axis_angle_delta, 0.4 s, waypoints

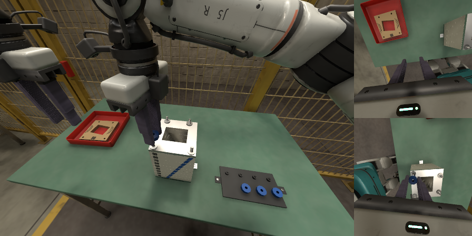R 356 68 238, -1 -1 -100, 94 -35 0, 28. L 388 307 262, 0 0 -100, -14 -99 0, 46. Base. Head 1 41. Camera 154 2 473, 76 1 -65, 2 -100 0

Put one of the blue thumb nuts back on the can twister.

right position: 0.2 0.6 -2.0; rotation: 0.19 -0.20 0.96 1.4; gripper: 1.5
left position: 0.0 -0.1 0.0
base: 0.0 0.0 0.0
